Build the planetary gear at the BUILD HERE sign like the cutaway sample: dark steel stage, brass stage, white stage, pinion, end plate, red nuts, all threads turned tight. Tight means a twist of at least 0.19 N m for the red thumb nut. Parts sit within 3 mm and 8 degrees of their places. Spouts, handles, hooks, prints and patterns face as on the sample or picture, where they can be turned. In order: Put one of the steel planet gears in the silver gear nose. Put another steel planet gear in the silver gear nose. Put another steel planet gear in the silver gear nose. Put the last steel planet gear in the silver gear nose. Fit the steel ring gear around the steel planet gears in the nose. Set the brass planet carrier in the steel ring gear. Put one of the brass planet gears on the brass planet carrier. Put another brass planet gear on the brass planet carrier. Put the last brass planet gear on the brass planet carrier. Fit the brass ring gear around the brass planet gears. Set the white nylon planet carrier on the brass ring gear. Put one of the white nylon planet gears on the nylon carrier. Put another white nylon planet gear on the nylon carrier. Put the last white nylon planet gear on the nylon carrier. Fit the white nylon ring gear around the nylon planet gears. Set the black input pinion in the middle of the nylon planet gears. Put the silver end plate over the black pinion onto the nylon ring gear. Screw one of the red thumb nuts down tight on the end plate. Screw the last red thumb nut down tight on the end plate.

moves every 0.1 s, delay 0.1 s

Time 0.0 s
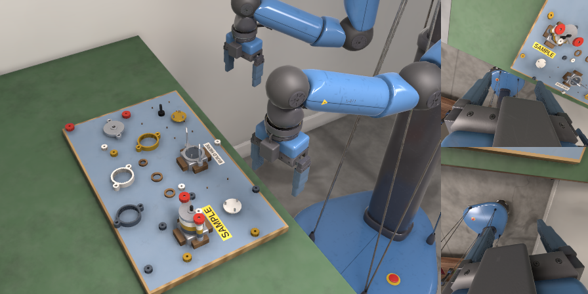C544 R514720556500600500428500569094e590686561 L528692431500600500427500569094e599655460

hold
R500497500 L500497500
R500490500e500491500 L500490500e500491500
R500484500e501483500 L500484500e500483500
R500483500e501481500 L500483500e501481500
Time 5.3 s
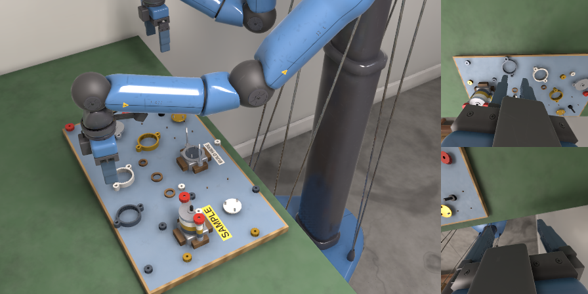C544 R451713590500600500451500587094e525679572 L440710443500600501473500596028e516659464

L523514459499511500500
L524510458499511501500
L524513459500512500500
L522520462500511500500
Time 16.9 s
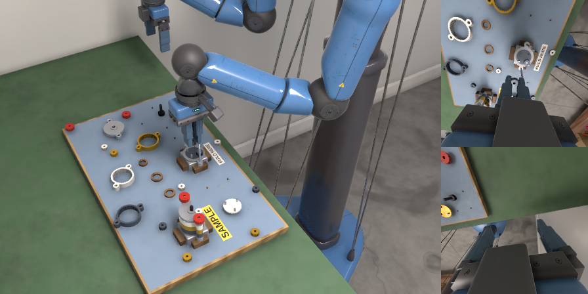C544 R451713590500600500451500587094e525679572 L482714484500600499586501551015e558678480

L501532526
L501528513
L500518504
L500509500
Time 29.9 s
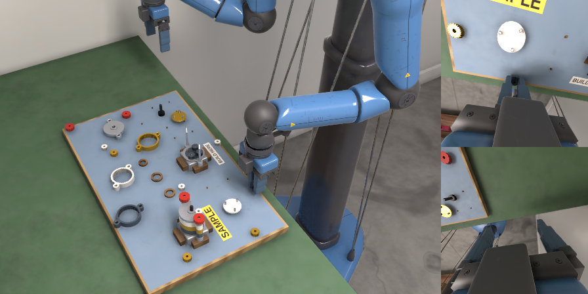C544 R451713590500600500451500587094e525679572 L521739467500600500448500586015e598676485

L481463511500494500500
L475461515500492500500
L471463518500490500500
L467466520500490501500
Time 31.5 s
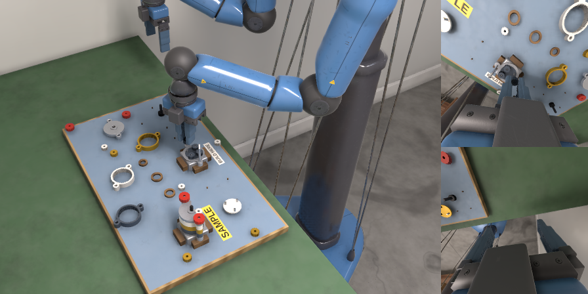C544 R451713590500600500451500587094e525679572 L477725493500600500413501550015e555678482

hold
hold
hold
hold
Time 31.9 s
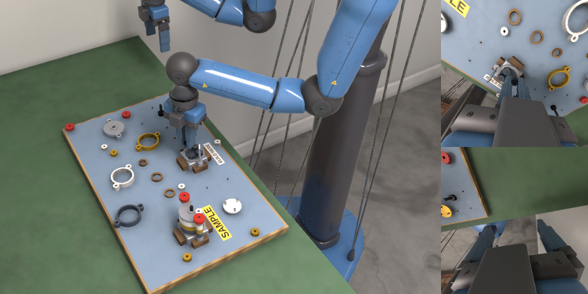C544 R451713590500600500451500587094e525679572 L477726493500600500413500550015e555678482

L500505500
L500509501
L500510501
L500508500
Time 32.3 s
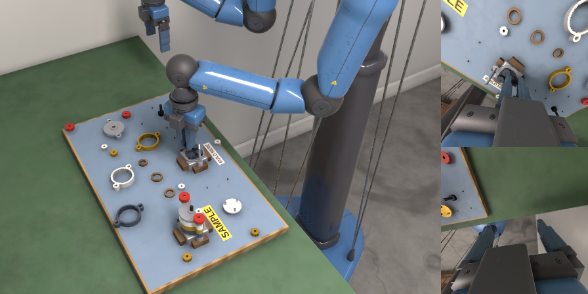C544 R451713590500600500451500587094e525679572 L477729493500600500413500550015e555678482

L500505500
hold
hold
hold
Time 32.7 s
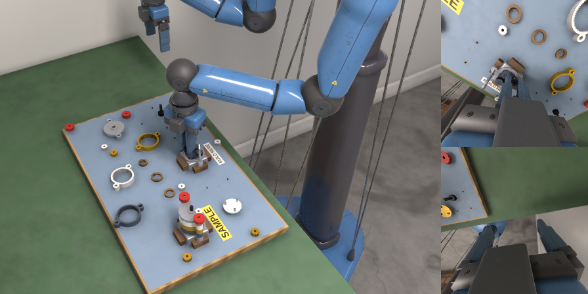C544 R451713590500600500451500587094e525679572 L477731493500600500413500550015e556678482

L500500500500500501510
L500500500500500501504
L500495499500500500500
L499487499
L495477493500501500500
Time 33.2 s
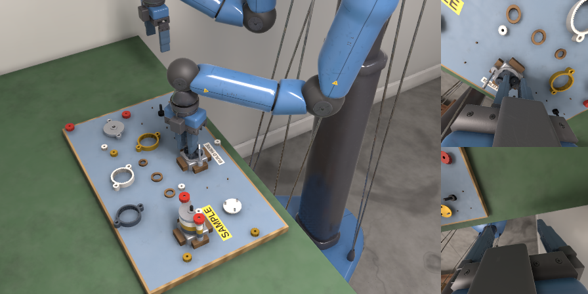C544 R451713590500600500451500587094e525679572 L477730493500600500413500550019e556678482

L489468484500503500500
L482470473500504500540
L475480465500506499540
L472490460500507499540
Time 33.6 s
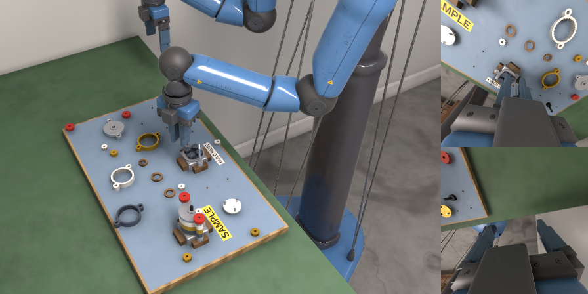C544 R451713590500600500451500587094e525679572 L471718484499600500416499554019e547676480

L471496458500506500540
L471500458499506500536
L471503458499507500500
L472510460500506501500
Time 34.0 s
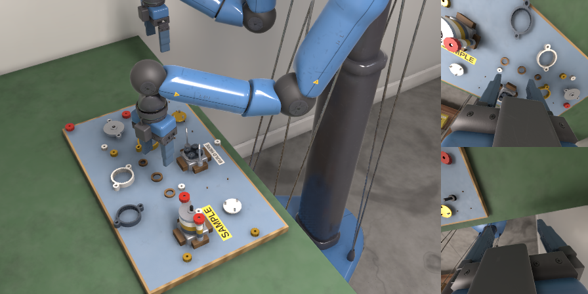C544 R451713590500600500451500587094e525679572 L460716468501600500421500561059e538673476

L474521463500506501500
L477530467499505500500
L480535471499504500500
L485532479499504501500
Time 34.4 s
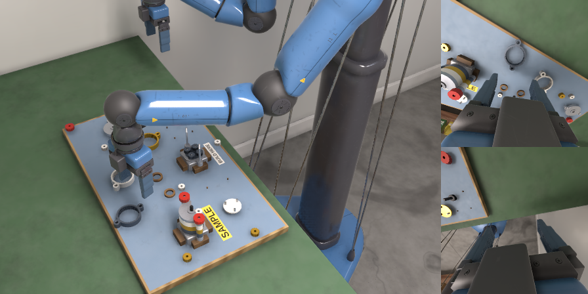C544 R451713590500600500451500587094e525679572 L448724451501600500427500568070e526666469

L491523488
L497512495
L499504499
hold
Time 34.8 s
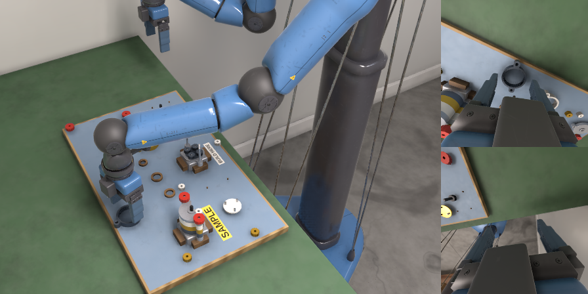C544 R451713590500600500451500587094e525679572 L444735445500600500429500571070e520662465

hold
hold
L501508500
L502515500
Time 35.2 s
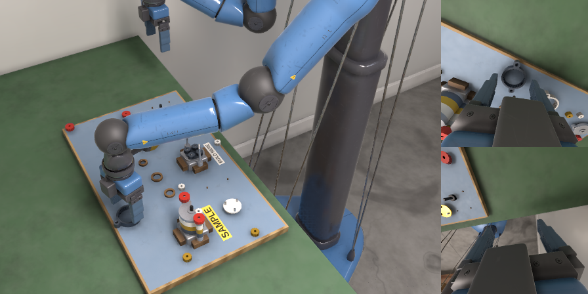C544 R451713590500600500451500587094e525679572 L444735445500600499429500571070e520661465

L501512500
L500506500
hold
L500500500
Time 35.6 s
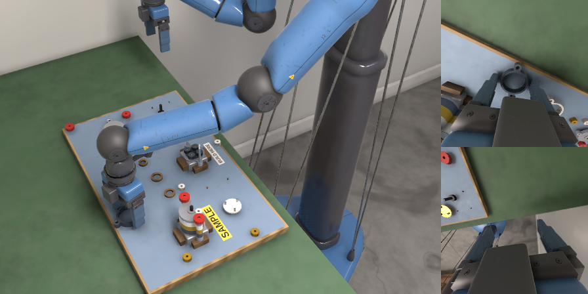C544 R451713590500600500451500587094e525679572 L444740445500600499429500571070e519661465

L500500500501500500460
L500500500501500500460
L500500500500500500460
hold
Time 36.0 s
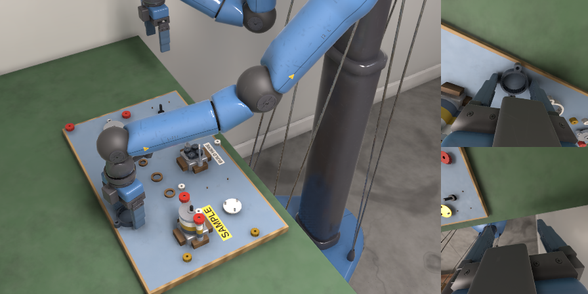C544 R451713590500600500451500587094e525679572 L444740445500600500429500571069e519661465

L500500501500500500460
L500499500500500500490
L501499500500500500490
L500500500500500500490
L500500500
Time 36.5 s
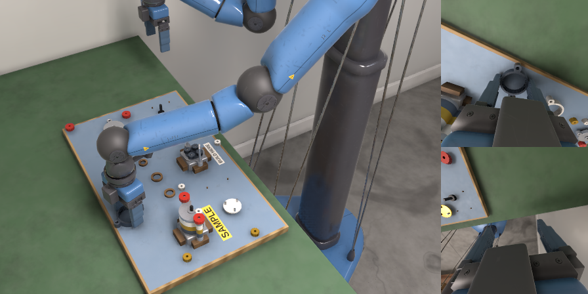C544 R451713590500600500451500587094e525679572 L444740445500600500429500571058e519661465

hold
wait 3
L501491501
L502481502500499500500
L505467507500495500500
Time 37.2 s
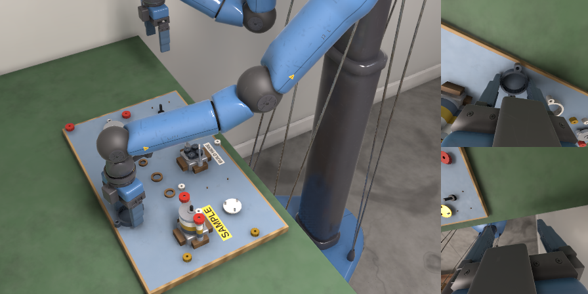C544 R451713590500600500451500587094e525679572 L444739445500600500429500571058e520661465

L509457512500491500500
L513455517500487500500
L517460520500484499500
L518472522500482499500
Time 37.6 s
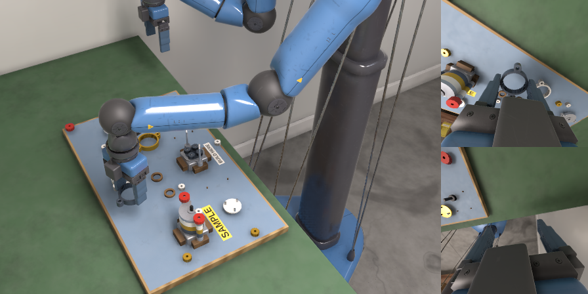C544 R451713590500600500451500587094e525679572 L448722450499600500421500561058e526666468

L518485522500481500500
L518495523500482500500
L518499522500482500500
L518500522501482500500
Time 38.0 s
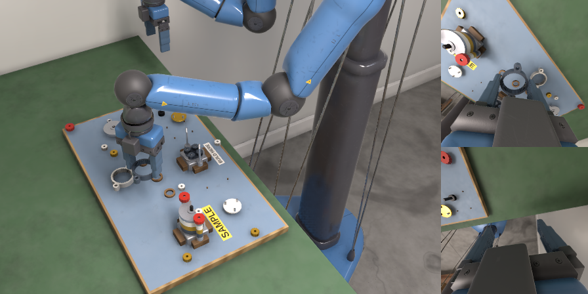C544 R451713590500600500451500587094e525679572 L456714461499600499406500534058e535671474

L518499522501482500500
L518499523500482499500
L518500523500482499500
L518500522500482500500
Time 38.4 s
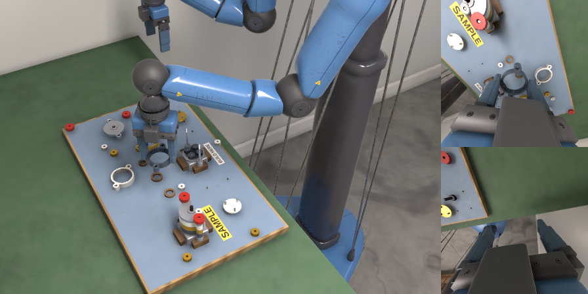C544 R451713590500600500451500587094e525679572 L464714471500600500400500507058e543675477

L518500522500482500500
L518500522500482500500
L518500522501482500500
L518499522501482500500
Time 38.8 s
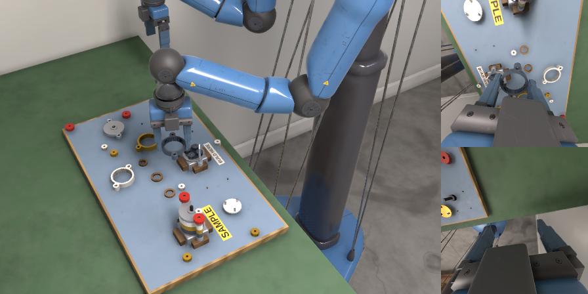C544 R451713590500600500451500587094e525679572 L472714480500600499402500479058e550677480

L517500522500482500500
L516500520500484500500
L514500517500486500500
L509501511500491500500
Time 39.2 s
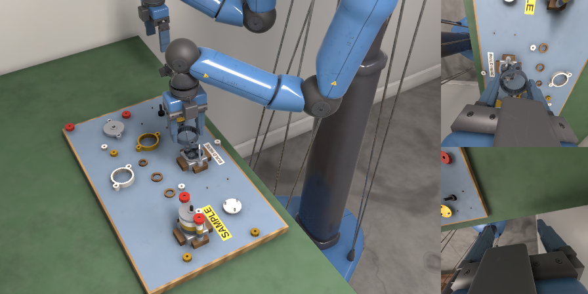C544 R451713590500600500451500587094e525679572 L478714489500600500409499458058e555678481

L504502505500496500500
hold
hold
hold
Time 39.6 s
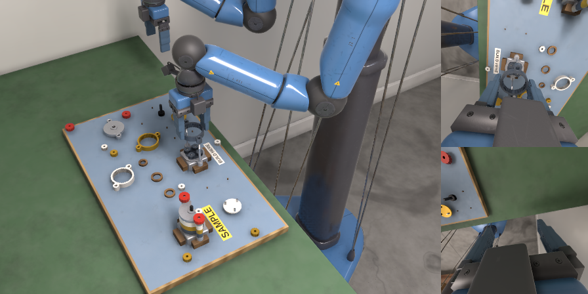C544 R451713590500600500451500587094e525679572 L481715492500600499413499450058e557678481

L500501500
L500502500
L500504500
L500507500
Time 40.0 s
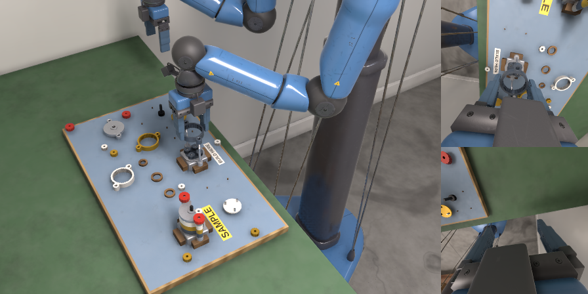C544 R451713590500600500451500587094e525679572 L481716492500600499413500450058e557678481

L500511500
L500515500
L500517500
L501517500
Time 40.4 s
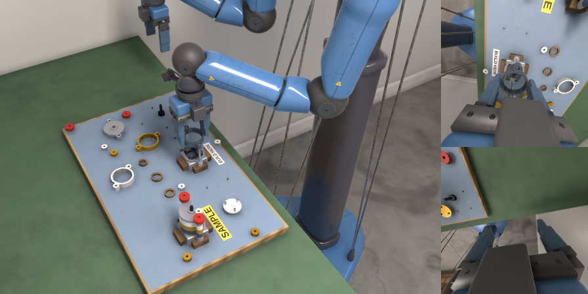C544 R451713590500600500451500587094e525679572 L481721492500600499413500450058e558678481

L500516500
L500515500
L500512500
L500509500
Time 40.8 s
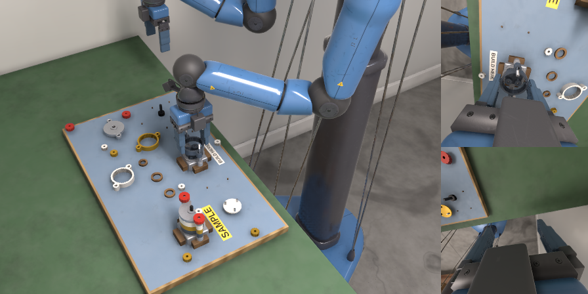C544 R451713590500600500451500587094e525679572 L481728492500600499413500450058e560679481

L500507500
L500506500
hold
hold
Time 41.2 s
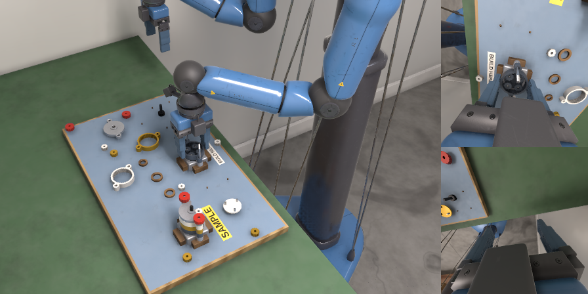C544 R451713590500600500451500587094e525679572 L481732492500600499413500450058e560679481

L500500500
hold
L501500500500500500510
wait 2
L500500500
R501500499500500500460 L500499500
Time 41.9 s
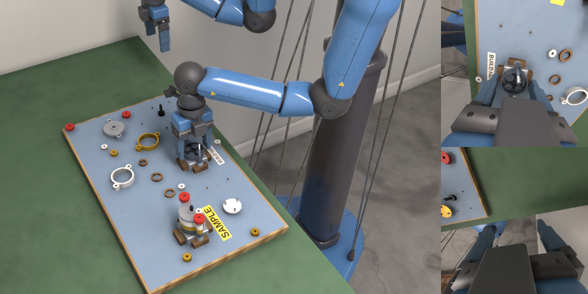C544 R451713590500600500451500587094e525679572 L481732492500600500413500450068e560679481

R503500492500500500460 L500491500
R506499482500501501460 L500481499
R511499468500501500460 L499468491500502500500
R516500456500501499473 L500459480500504500500
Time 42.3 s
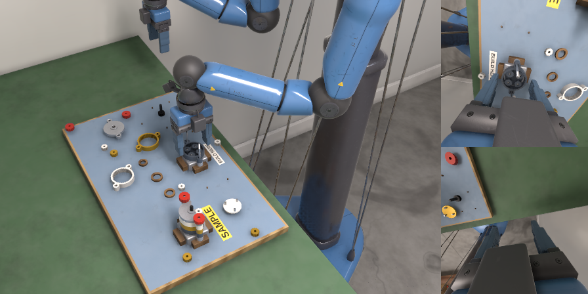C544 R453713584499600500452499588062e527679572 L481727491500600499413500450068e560679481

R518500450500501500500 L500464466501507500500
R518500449499502500500 L499476455500510500462
R518502449499502500500 L499488449500512499500
R517505450 L499496447500512499500
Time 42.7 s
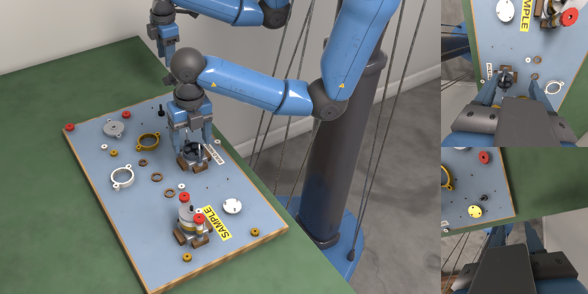C544 R460713563500600501454499589043e535678575 L481713475499600500408500461066e558678479

R516515453499501500500 L498500446499512500500
R514526457499502499500 L498501445499512500500
R513534462 L499500445499512500500
R511537467499501500500 L499500445499512500500
